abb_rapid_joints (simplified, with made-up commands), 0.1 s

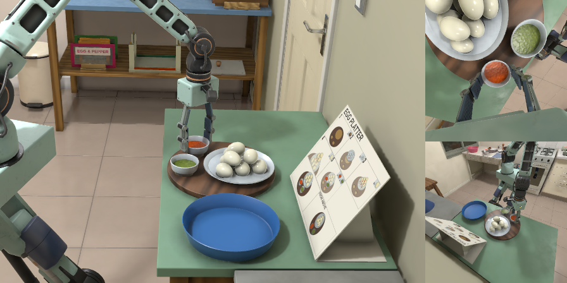R joints -69 46 -27 92 26 49 64, 381 415 56, 0 1 -100, -55 -83 0, 71. Torso joints 262. Camera 764 -946 819, -21 85 -48, 96 26 5
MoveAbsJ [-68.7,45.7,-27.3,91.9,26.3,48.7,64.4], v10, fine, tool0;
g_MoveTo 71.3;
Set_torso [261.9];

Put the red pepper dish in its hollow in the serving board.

MoveAbsJ [-68.6,45.9,-27.2,91.9,26.4,48.5,64.4], v20, fine, tool0;
g_MoveTo 69.4;
